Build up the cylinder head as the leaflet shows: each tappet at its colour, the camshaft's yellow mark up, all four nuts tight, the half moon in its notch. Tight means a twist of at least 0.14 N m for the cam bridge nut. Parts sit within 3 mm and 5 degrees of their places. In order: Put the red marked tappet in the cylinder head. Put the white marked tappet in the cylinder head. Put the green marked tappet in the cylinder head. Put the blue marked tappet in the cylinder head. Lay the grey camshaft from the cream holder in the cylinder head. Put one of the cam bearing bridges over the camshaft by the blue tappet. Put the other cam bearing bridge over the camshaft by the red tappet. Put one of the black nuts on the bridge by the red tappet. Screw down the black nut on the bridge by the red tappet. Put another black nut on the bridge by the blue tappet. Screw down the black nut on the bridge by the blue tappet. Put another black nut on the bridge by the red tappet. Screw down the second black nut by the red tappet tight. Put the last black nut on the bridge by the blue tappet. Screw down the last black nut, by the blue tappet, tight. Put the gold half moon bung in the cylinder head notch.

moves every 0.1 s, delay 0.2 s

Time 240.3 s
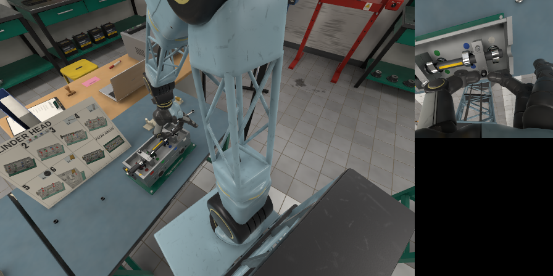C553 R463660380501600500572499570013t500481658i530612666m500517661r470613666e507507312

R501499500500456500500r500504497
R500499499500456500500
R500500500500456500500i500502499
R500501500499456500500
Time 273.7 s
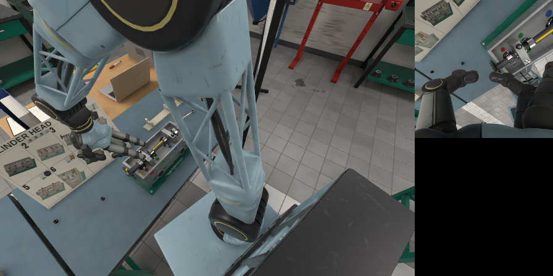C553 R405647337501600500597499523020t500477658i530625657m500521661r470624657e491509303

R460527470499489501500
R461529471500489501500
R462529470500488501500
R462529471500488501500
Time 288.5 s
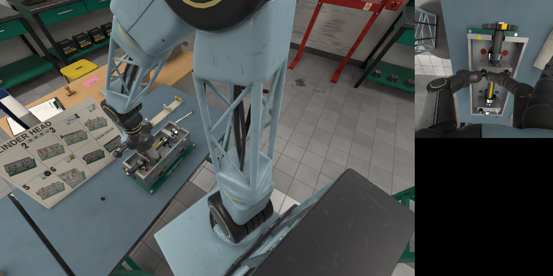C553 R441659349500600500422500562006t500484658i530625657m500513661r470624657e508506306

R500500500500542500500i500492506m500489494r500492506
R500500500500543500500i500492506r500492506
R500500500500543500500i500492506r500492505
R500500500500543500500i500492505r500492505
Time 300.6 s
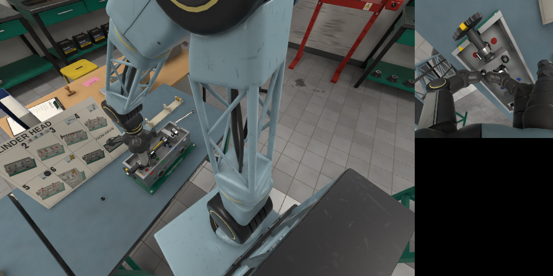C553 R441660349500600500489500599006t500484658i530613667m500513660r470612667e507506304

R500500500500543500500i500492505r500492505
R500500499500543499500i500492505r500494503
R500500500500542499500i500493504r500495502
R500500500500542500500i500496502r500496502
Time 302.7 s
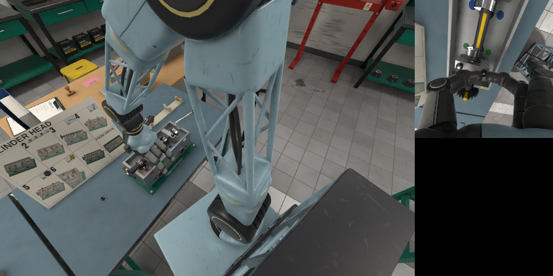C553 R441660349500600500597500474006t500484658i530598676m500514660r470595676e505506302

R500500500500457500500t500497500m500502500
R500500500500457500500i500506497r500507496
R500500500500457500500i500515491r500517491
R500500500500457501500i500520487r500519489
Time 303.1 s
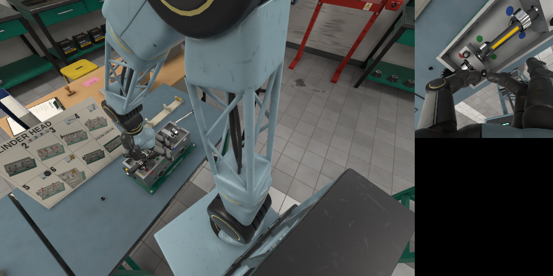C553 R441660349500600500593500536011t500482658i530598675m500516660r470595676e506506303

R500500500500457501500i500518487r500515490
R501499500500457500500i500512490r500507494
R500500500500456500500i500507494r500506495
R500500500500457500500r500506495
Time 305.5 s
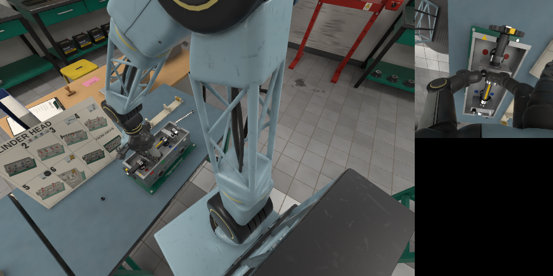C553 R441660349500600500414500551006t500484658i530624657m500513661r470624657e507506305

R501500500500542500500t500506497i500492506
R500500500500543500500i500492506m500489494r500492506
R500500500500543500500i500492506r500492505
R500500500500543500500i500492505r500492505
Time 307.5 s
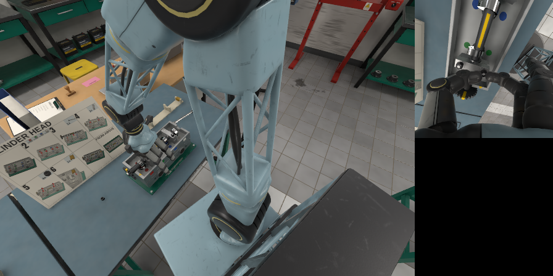C553 R441660349500600500592500461005t500484658i530595676m500513661r470596676e505506302

hold
hold
Rt500504497m500492495r500499500
R499500500500497500500t500501499m500497498
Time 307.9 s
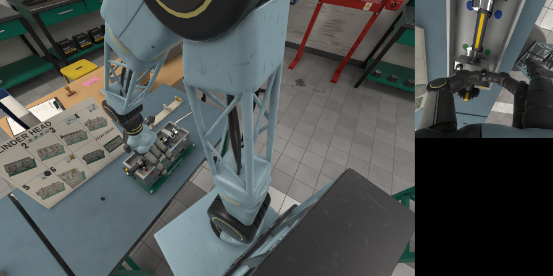C553 R441660349500600500591500460005t500485658i530595676m500513661r470596676e505506302

R499500500500483500500t500499500m500501500r500501500
R500500500500467500500r500501500
R500500500500458500500t500498500m500501500
R500500501500456500500t500498500m500501500
R500500500500456501500t500497500m500503500
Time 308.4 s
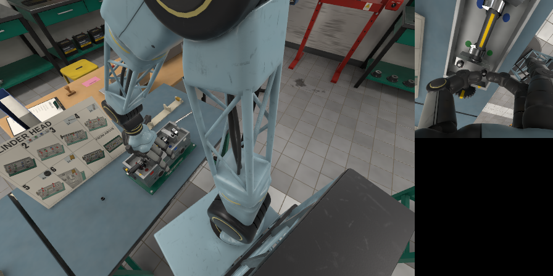C553 R441660349500600500598500482007t500484658i530595676m500514661r470597676e505506302

R500500500500456501500
R501500500500457500500i500502499r500502499
R500500500501457500500i500515492r500514492
R500500500500457500500i500519489m500500499r500517490
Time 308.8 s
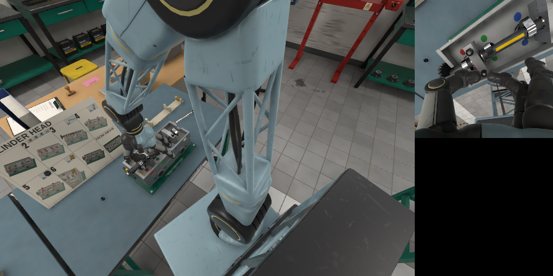C553 R441660349500600500586500551013t500481658i530595676m500517661r470597676e505506303

R500500500500457500500i500521486m500499499r500516490
R500500500500457500500i500515489r500513490e503500505
R500500500500457500500i500511492r500510492
R501500500500455501500i500506495r500508493
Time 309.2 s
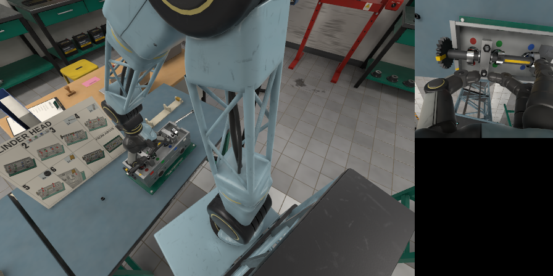C553 R441660349500600500547500588013t500481658i530613666m500517660r470613667e505506304

R500500500500456501500
R500500500500457500500
R500500500500457500500i500501499
R500500500500457500500
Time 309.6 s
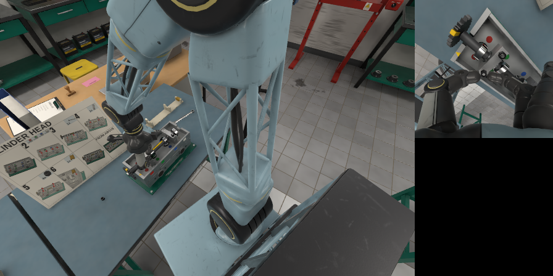C553 R441660349500600500478500597013t500481658i530624658m500517660r470624658e507506305

R501500500500457500500
R501500500500457500500
R500500500500460500500
R500499500500474500500
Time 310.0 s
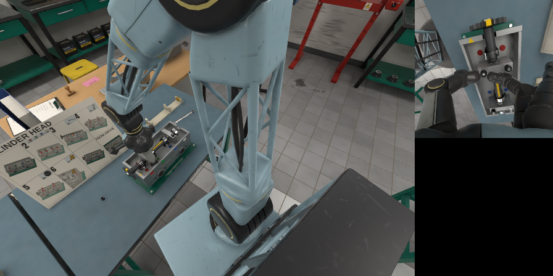C553 R441660349500600500430500571013t500481658i530624657m500517660r470624657e507506305

hold
hold
hold
R500500500500501500500t500503500m500497500
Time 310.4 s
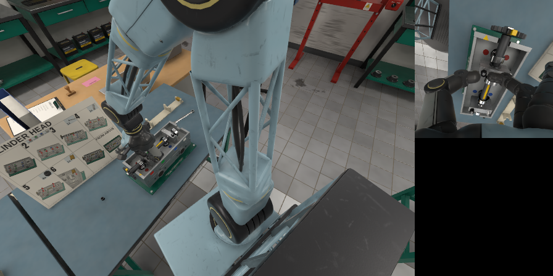C553 R441660349500600500408500539013t500481658i530624657m500517660r470624657e507506306

R500500500500502500500t500505500m500495500
R500501500500502500500m500495500
R500500500500505500500t500504500m500495500
R500500500500518500500t500500499m500498499
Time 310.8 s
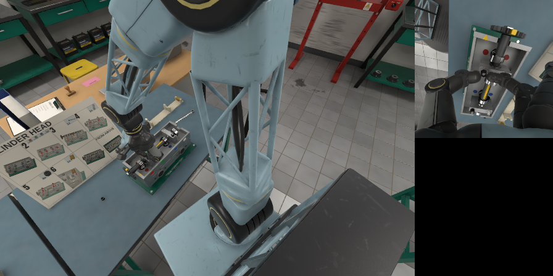C553 R441660349500600500409500540008t500483658i530624657m500514660r470624657e507506306

R500500500500533500500t500502498i500497503m500495497r500497503
R500501500500541500500t500504496i500493506m500491494r500493506
R500500500500543500500t500505496i500493506m500490494r500493506
R501500500500543500500t500506497i500492506r500492506
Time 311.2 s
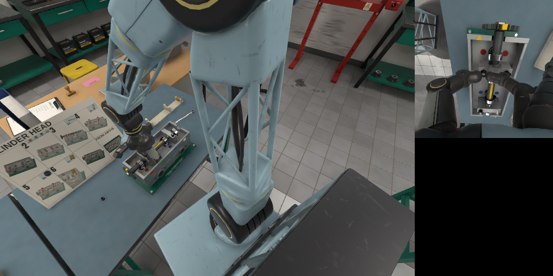C553 R441660349500600500427500568006t500484658i530623658m500513660r470623658e507506305

R500500500500543500500i500492506r500492506
R500500500500543500500i500492506r500492506
R500500500500543500500i500492505r500492505
R500500500500543500500i500492505r500492505
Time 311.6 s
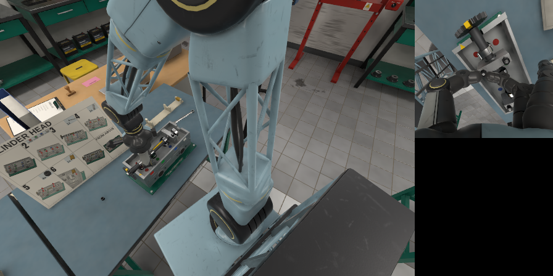C553 R441660349500600500481500598006t500484658i530613666m500513660r470613666e506506305

R500500500500542500500i500492505r500493504
R500500500500542500500i500492505r500493504
R500500500500543500500
R500500500500543500500
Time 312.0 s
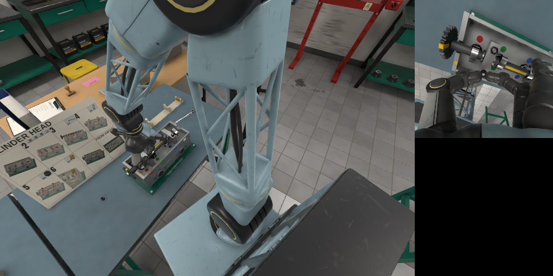C553 R441660349500600500534500594006t500484658i530605672m500513660r470605672e506506304

R499500500500542500500r500497501
R499500500499542500500
R499500500499543500500r500497501
R499500500500543499500r500496501
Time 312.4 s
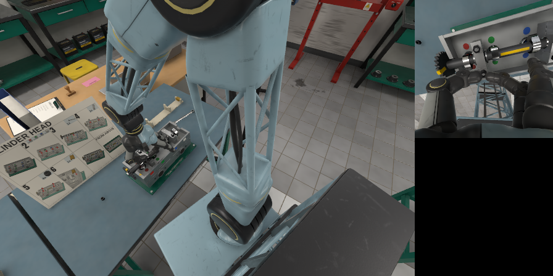C553 R441660349500600500587500550006t500484658i530599675m500513660r470599675e506506303

R499500500500543499500
R499500500500542500500
R499500500500540500500
R499500500500525500500
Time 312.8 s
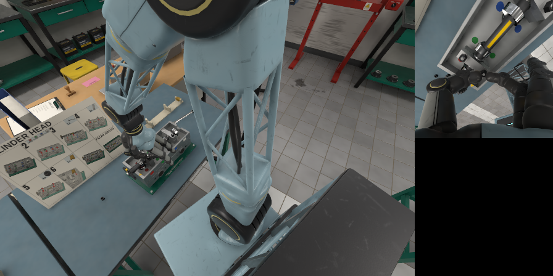C553 R441660349500600500600500497006t500485658i530599675m500513660r470594676e505506303

R499500500500510500500
hold
hold
Rt500504498m500492496
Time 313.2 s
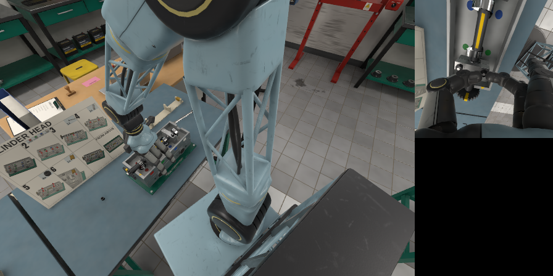C553 R441660349500600500591500460006t500485658i530599675m500513660r470594676e505506303

R499500500500497500500t500501499m500497499
R499500500500483500500t500499500m500501500
R499500500500467500500
R500500500500458500500t500498500m500501500
R500500501500456500500t500498500m500501500
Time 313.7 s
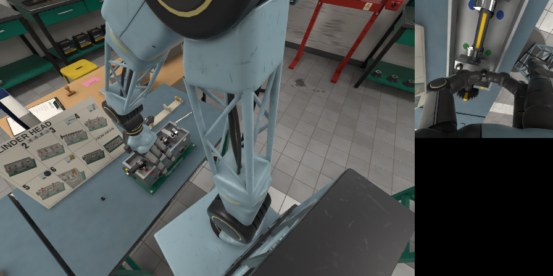C553 R441660349500600500597500474007t500484658i530599675m500514661r470594676e505506303

R500500500500456500500t500497500i500502499m500502500r500502499
R500500500500456500500
R500500500500457500500i500508495r500510495
R500500500500457501500i500514491r500515492
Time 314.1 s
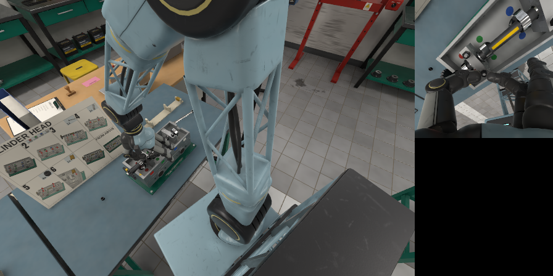C553 R441660349500600500596500529010t500482658i530599675m500516661r470594676e505506303

R500500500500457501500i500514490r500521488
R501500500500457500500i500514490m500500499
R501500500500457500500i500512491r500512491
R500500500500457500500r500508493
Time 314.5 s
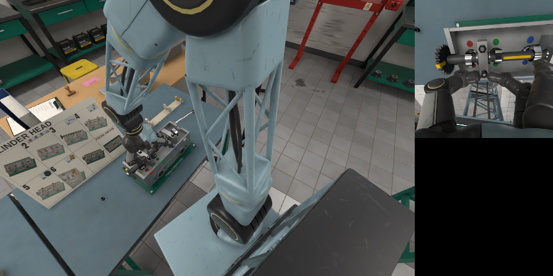C553 R441660349500600500554500584012t500481658i530614666m500517661r470614666e506506304

R500500500500457500500i500504496
R500500500500457500500
R500500500500457500500
R501500500500457501500r500501499
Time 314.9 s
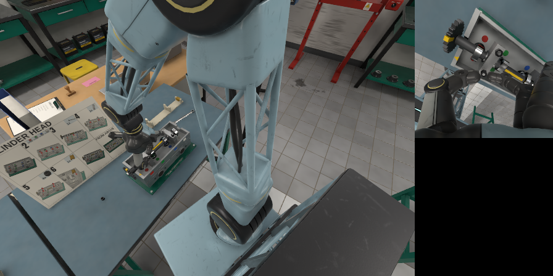C553 R441660349500600500502500600012t500481658i530623658m500517660r470623658e506506305

R501500500500457501500
R500500500500457500500
R500500500500457500500
R500500500500459500500
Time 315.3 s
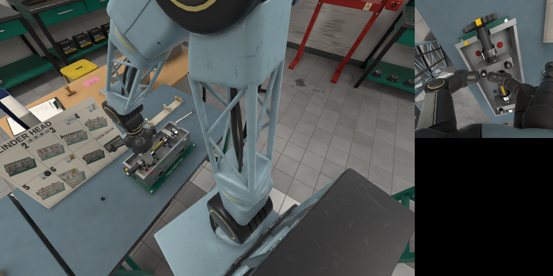C553 R441661349500600500436500577012t500481658i530624657m500517660r470624657e507506305

R501500500500474500500
R500500500
R500500500500499500500
hold
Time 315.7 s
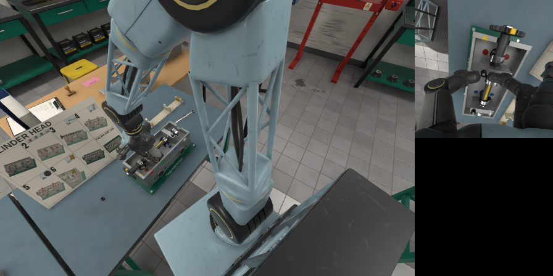C553 R441661349500600500408500539012t500481658i530624657m500517660r470625657e507506306

hold
R500499501500501500500t500502500m500499500
R500499501500502500500t500505500m500495500
R500499500500502500500
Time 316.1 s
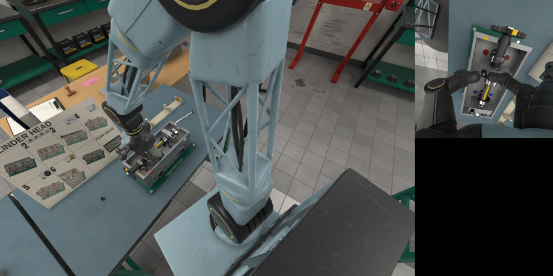C553 R441661349500600500408500539012t500481658i530624657m500517660r470625657e507506306

R500500499500505500500t500504500m500495500
R499500500500519500500t500499500m500499500
R499500500500534500500t500501498i500498502m500496497r500498502
R500500500500541500500t500504497i500495505m500493495r500495505
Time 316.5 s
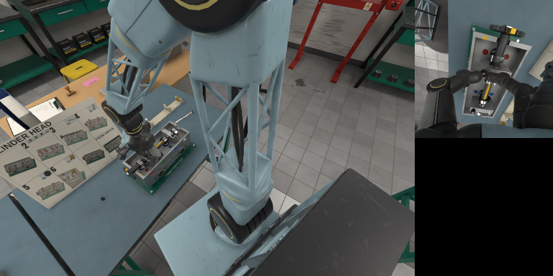C553 R441660349500600500411500546006t500485658i530624657m500513661r470625657e507506305

R500500500500542500500t500506497i500493506m500491495r500493506
R500500500500543500500i500492506r500492506
R500500500500543500500t500506497i500492506m500490495r500492506
R500500500500543500500i500492506r500492506
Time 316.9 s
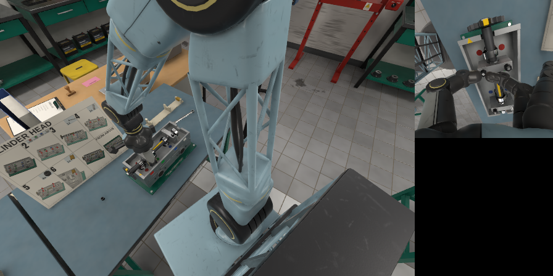C553 R441660349500600500451500587006t500484658i530619662m500513660r470619662e506506305

R500500499500542500500i500492505r500492505
R500500499500542500500i500492505r500492505
R500500499500542500500i500492505r500492505
R500500500499543500500i500492505r500492505
